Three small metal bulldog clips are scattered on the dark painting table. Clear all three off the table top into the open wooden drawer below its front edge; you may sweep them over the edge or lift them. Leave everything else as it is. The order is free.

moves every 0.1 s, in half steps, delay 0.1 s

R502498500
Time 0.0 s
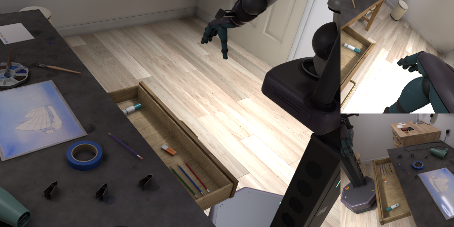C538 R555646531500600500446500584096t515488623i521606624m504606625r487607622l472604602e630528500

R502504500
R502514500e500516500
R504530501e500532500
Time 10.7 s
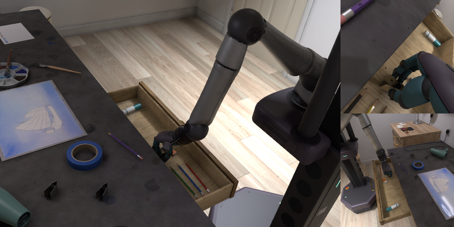C538 R519738486500600500429500571013t515533624i524562625m506560626r490543556l478542551e563602479

Rt500497500i500503500m500503500
R502500500t500495500i500505500m500505500
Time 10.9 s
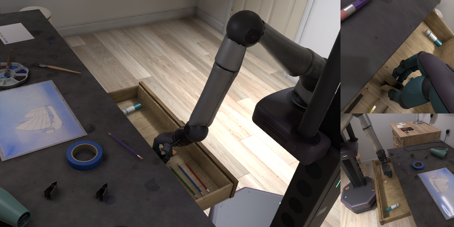C538 R519739486500600500429500571015t515531624i524562625m507561626r490543556l478542551e563602479

Rt500490500i500509500m500510500r500500503l501498502
Rt500493500i500506500r500499504l500499503
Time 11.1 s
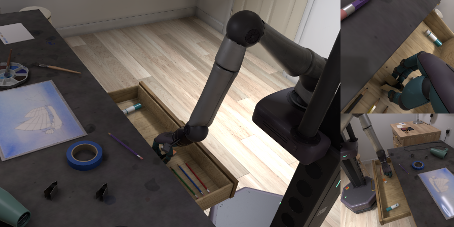C538 R519739486500600500429500571024t515527624i524567625m507565626r490542556l478541551e563602479

Rr500498507l501498506
Ri500501500r500499504
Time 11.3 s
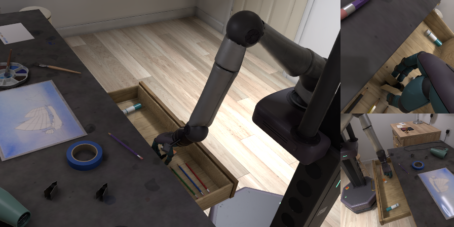C538 R519739486500600500429500571032t515523624i524570625m507571626r490541560l478540554e563603479

R500494500r500500504l500500503
R502474500r500500502l500500502
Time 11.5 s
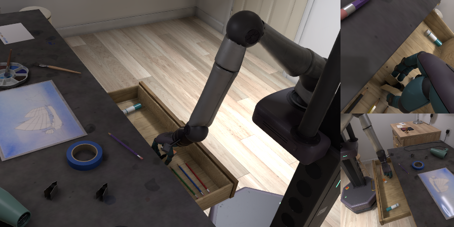C538 R519739486500600500429500571033t515523624i524571625m507571626r490541563l479540557e563602479

R502448499r500500502l500500502
R500412498500498500500r500500502
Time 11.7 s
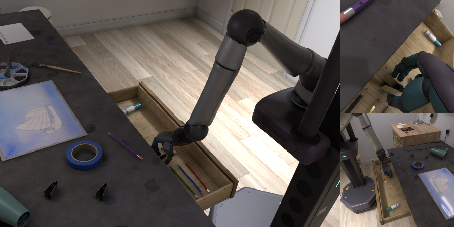C538 R519735486500600500429500571033t515523624i524571625m507571626r490541564l479540558e565600479

R497386495500494500500r500500502
R489372485500488500500r500499501
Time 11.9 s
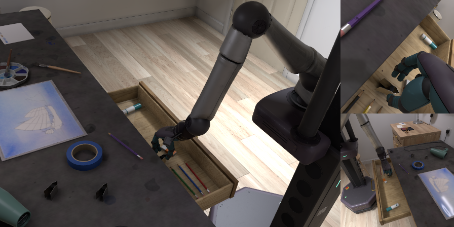C538 R518726486500600500429500570033t515523624i524571625m507571626r490541565l479540559e569592482

R483372471500484500500
R469382451500482500500
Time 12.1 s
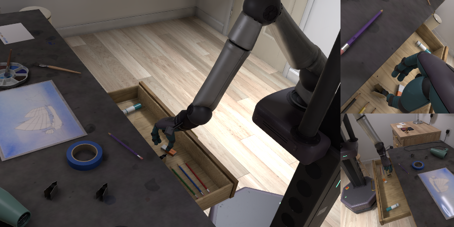C538 R518718484500600500426500568033t515523624i524571625m507571626r490540566l479540559e572588484

R457396433500480500500e544458513
R443418415500480500500e520482501
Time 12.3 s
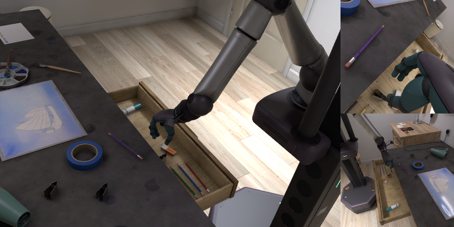C538 R514706479500600500422500562033t515523624i524571625m507571626r490540566l479540559e580580487

R434436404500480500500e498504491
R430458395500482500500e477522484
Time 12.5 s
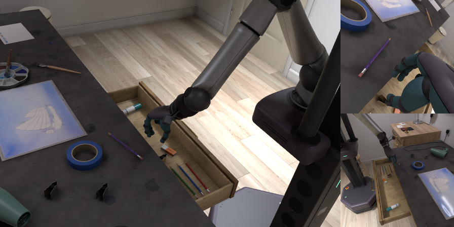C538 R508700471500600500418500558033t515523624i524571625m507571626r490540566l479540559e580579486

R427474392500482500500e467536477
R425486390500482500500e458550471
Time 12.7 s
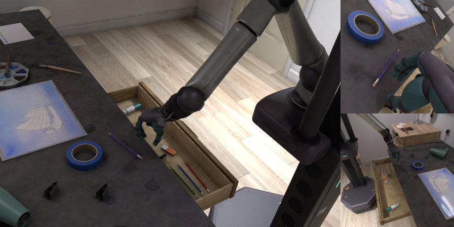C538 R503697464500600500416500554033t515523624i524571625m507571626r490540566l479540559e579580486

R423492389500480500500e455558468
R426496388500480500500e454564463
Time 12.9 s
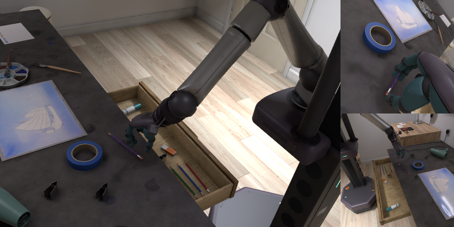C538 R497696454500600500413500550033t515523624i524571625m507571626r490540566l479540559e576584483

R426498388498482501500e453570459
R429500393500484502500e456576456
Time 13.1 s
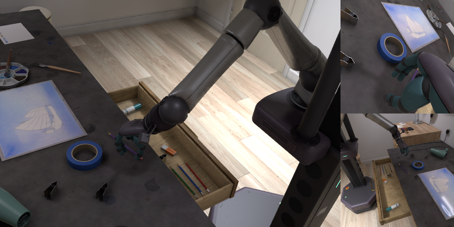C538 R490696445501600501410500544033t515523624i524571625m507571626r490540566l479540559e572589481

R433500400500484502500e462578455
R444500420
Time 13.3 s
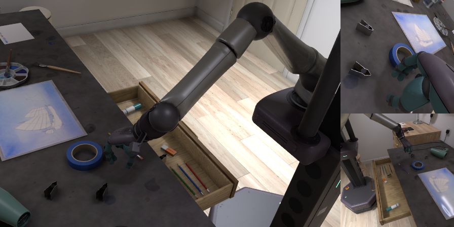C538 R482696433500600501408500539033t515523624i524571625m507571626r490540566l479540559e566599475

R460498440
R479498468
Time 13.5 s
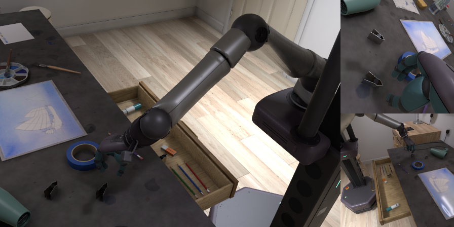C538 R479696428500600501407500537033t515523624i524571625m507571626r490540566l479540559e565602473

R493498486
hold
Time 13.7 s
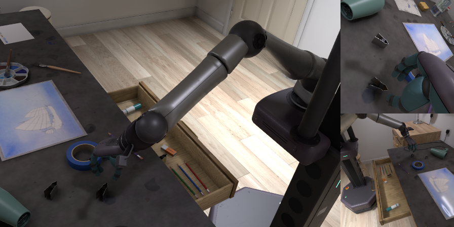C538 R477696425500600501407500537033t515523624i524571625m507571626r490540566l479540559e564606471

R502498500
hold
R500502500
R498522493
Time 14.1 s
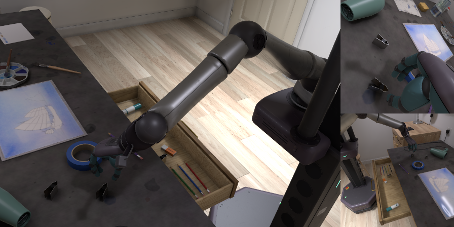C538 R477696425500600500407500537033t515523624i524571625m507571626r490540566l479540559e564606471

R493544488500502500500
R493566486
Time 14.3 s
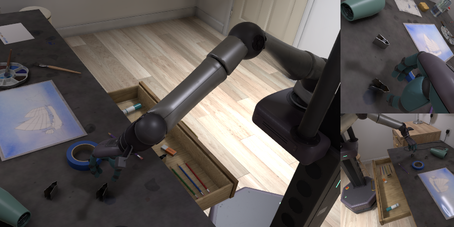C538 R476698424500600500407500537033t515523624i524571625m507571626r490540566l479540559e564607470

R496572491t500506500i500494500m500493500
R499564498t500512500i500488500m500487500
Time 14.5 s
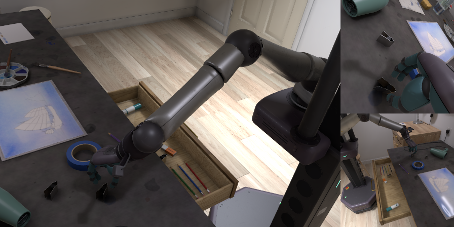C538 R475704423500600500407500538033t515523624i524571625m507571626r490540566l479540559e562611469

R500546500t500512500
R502526500t501504499i499498499m500498499
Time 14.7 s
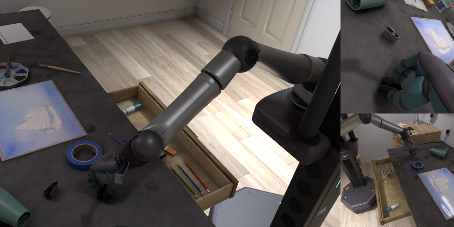C538 R475710423500600501407500538017t515530624i524563626m507562626r490540566l479540559e561615467

R502512500t501508498i499497499m499497498r500500498l500500498
Rt502511496i499495498m499496497r500500497
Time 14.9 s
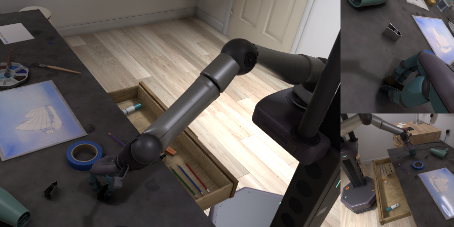C538 R475712423500600500407500538014t515532624i523562625m506561625r490540565l479540559e560618467

Rt501510497l501500497
Rm500495498r500500497
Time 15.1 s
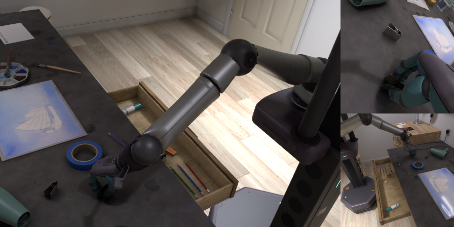C538 R475712423500600500407500538012t515533624i524561625m506560625r490540564l478540557e560618467

Rr500500497l501501498
R502492500m500496499l500500498
R504484501r500500497l500500498
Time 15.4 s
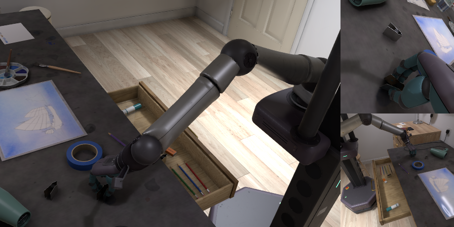C538 R475712423500600500407500538012t515533624i524561625m506560624r491540562l479540556e560618467

R503462503
R506442508r500501497l500501498e511464507
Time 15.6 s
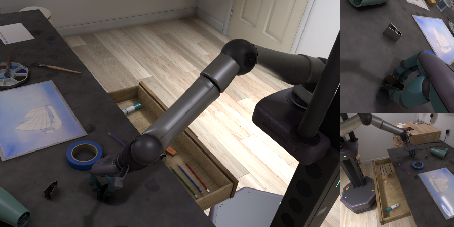C538 R475711423500600500407500538012t515533624i524561625m506560625r491540560l479540554e561616467

R508432517
R511434521
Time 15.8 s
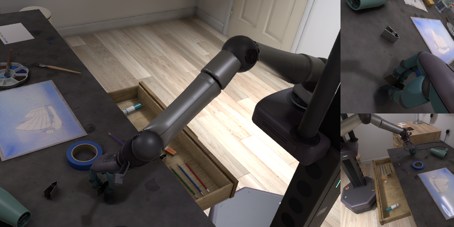C538 R475706423500600500407500538012t515533624i524561625m506560625r491540558l479540553e562612468

R510456519t500509497r499501499l500501498
R506476510
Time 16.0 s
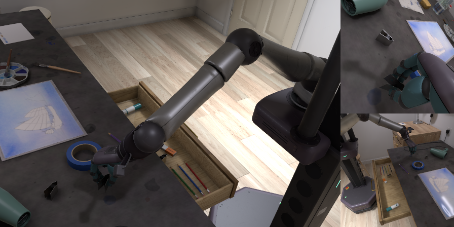C538 R476702425500600500407500538012t515533624i524561625m506560625r491541558l479541552e563609469

hold
Rr500501499
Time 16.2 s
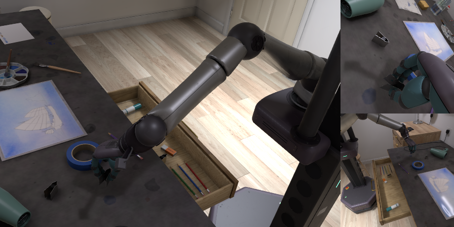C538 R477699426500600500407500538012t515533623i524561625m506560625r490541557l478542551e563607471

hold
R505498505
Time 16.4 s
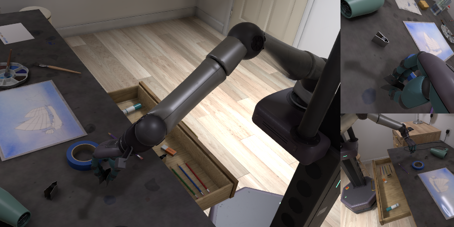C538 R476699426500600500407500538012t515533623i524561625m506560625r490542556l478542551e563607471

R510498523500502500500t500508498r500501499
R516498550500504500500
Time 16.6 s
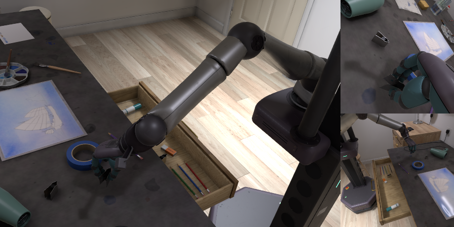C538 R477699426500600500407500538012t515533623i524561625m506560625r490542556l478542551e563607471

R526498583500508500500t500507499m500497499
R532498607500510500500i499496499
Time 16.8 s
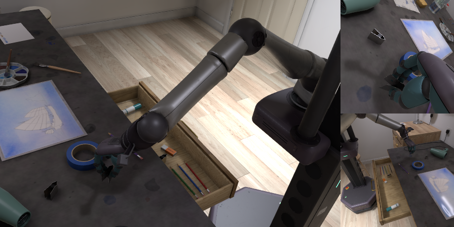C538 R479699433500600500408500539012t514533624i524561625m506560625r490543556l478542551e564603474

R538498623500514500500e524440552
R541498628500514500500t501507498e526442550
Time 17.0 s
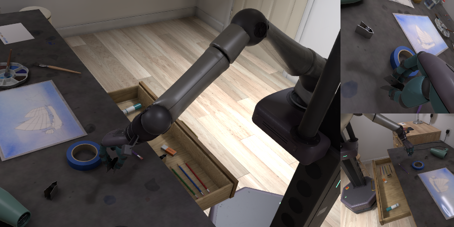C538 R481699440500600500409500542013t514533624i523561625m506560625r490543556l478542551e565600477

R541498630500516500500e527446546
R541498630500516500500e527452548
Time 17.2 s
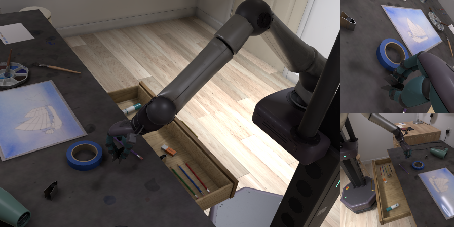C538 R484699451500600500411500546013t514533624i523561625m506560625r490543556l478542551e567595481

R541498630500516500500e527458546
R541500628500516500500e527462546
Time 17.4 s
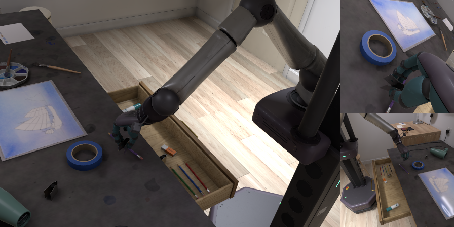C538 R487699463499600500413500550013t514533624i523561625m506560625r490543556l478542551e570590486

R541500630500516500500e526466544
R541502630500516498500e522470541
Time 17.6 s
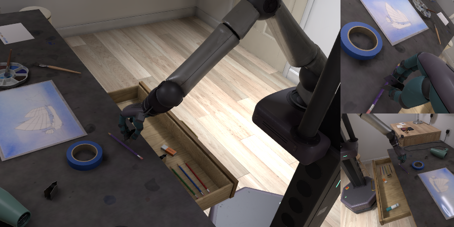C538 R491699474499600500416499554013t514533624i523561625m506560625r490543556l478542551e572586490

R541510628500516498500
R540522626500516498500
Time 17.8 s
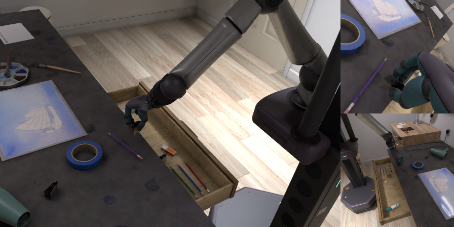C538 R494699485500600500419500558013t514533624i523561625m506560625r490543556l478542551e575584493

R538542617500516500500
R535564606500516500500
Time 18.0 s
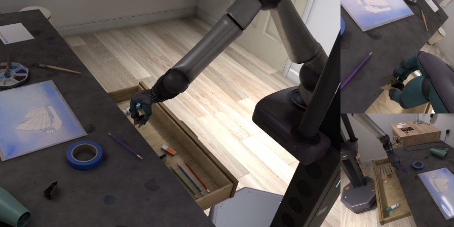C538 R497701496500600500421500562013t514533624i523561625m506560625r490543556l478542551e576582496

R530590584502514500500
R521608563502514500500
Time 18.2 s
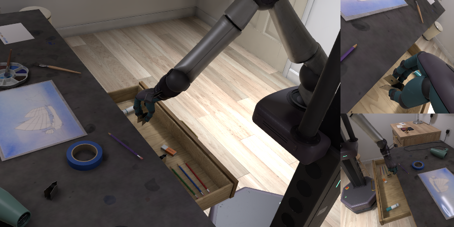C538 R501709507500600500425500566013t514533624i523561625m506560625r490543556l478542551e573585499

R515618539500512500500e438578476
R507616520500510500500
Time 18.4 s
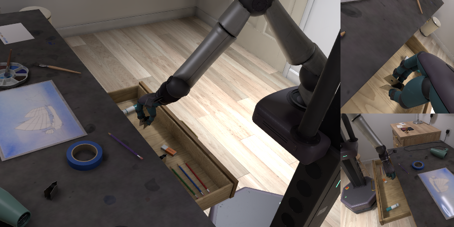C538 R502717510500600500427500569013t514533624i523561625m506560625r490543556l478542551e571588498

R504602507
R502586500
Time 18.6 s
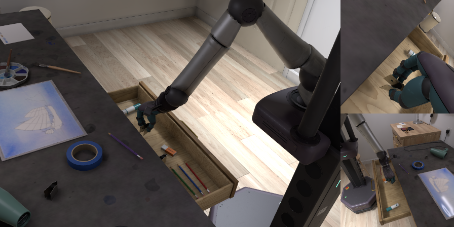C538 R502727512500600500429501571013t514533624i523561625m506560625r490543556l478542551e565595496

R502562499
R502544499t500505498i500497499m500498499
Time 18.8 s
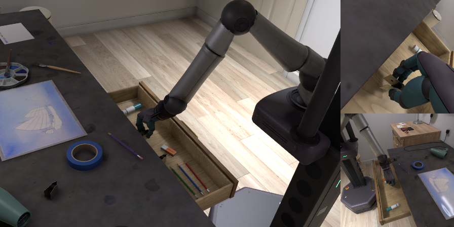C538 R502736512501600500429500571013t514533624i523561625m506560625r490543556l478542551e560604494

R502524500t500502500i500499500m500499500
Rt500499500i500501500m500501500
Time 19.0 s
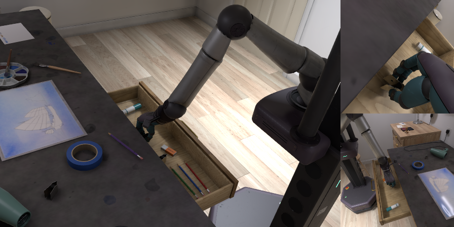C538 R502739512500600500429500571013t514533624i523561625m507561625r490543556l478542551e559606494

R502502500t500497500i500504500m500503500
Rt500495500i500506500m500506500
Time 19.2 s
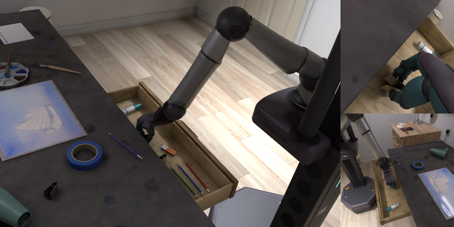C538 R502739512500600500429500571016t514531624i523562625m507562625r490543556l478542551e558606494

Rt501491500i500509500m500510500r500498504l500499504
Rt501493500i500506500m500507500r500499503l500499503
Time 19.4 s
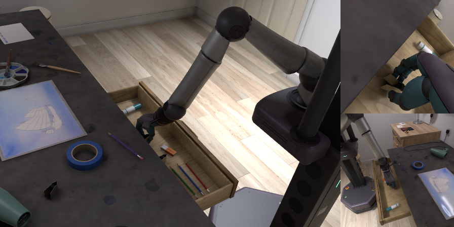C538 R502739512500600500429500571022t514529624i523566625m507565625r490543556l478542551e558606494

Rr500498507l501498506
Rr500499504l500499503
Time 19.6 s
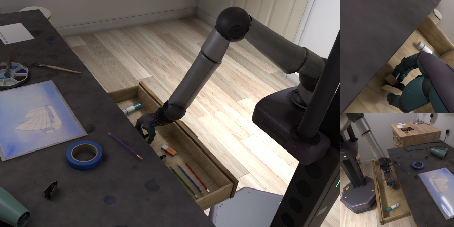C538 R502739512500600500429500571032t515524624i523570625m507570625r490541559l478541554e558606494

hold
R502498499r500500502l500500502
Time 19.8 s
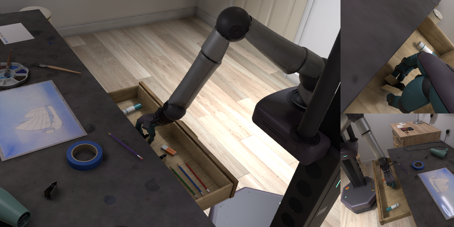C538 R502739512500600500429500571032t515523624i523570625m507570625r490540564l478539558e558606494

Rr500500502
Rr500500502
R502498499r500500502l501500502
Rr500500502
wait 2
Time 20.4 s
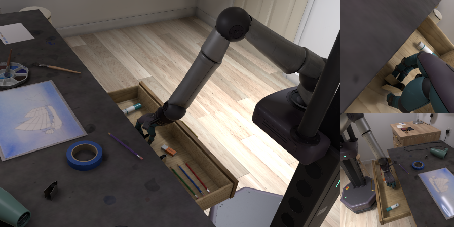C538 R502739512500600500429500571032t515523624i523570625m507570625r490540566l479539559e558606494

R504474499
R502446499500500502500
R500408498497498503500
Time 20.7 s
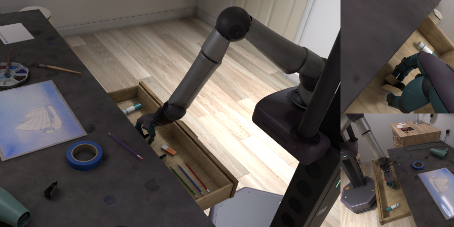C538 R502738512500600500429500571032t515523624i523570625m507570625r490540566l479539560e560604494

R498386493496496507500
R492374483493494511500e564410508
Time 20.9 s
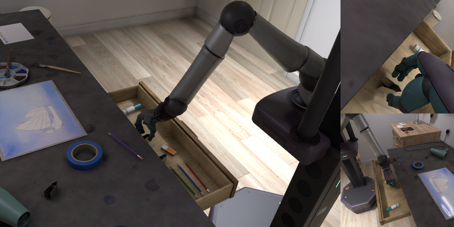C538 R502730512499600499429500571032t515523624i523570625m507570625r490540566l479539560e564596495

R483374469490490516500e565416504
R469384451487490517500e557432502
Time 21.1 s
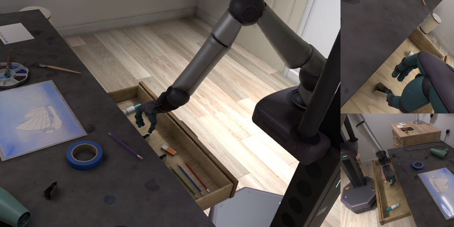C538 R501721511497600498428499570032t515523624i523570625m507570625r490540566l479539560e567592496

R455400433485488517500e545452501
R445422416485488517500e524476494
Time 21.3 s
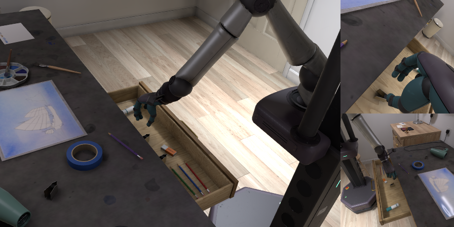C538 R498709506490599493426497567032t515523624i523570625m507570625r490540566l479539560e575584496

R436442403485488517500e508494486
R429462397485488517500e491510479
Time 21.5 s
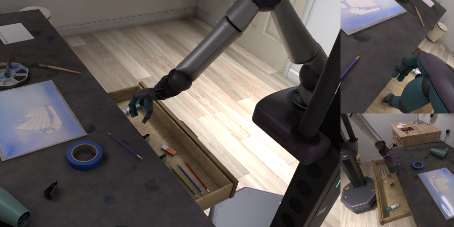C538 R494704500487599489424497565032t515523624i523570625m507570625r490540566l479539560e576583496

R429480393485488517500
R427492392483488516500
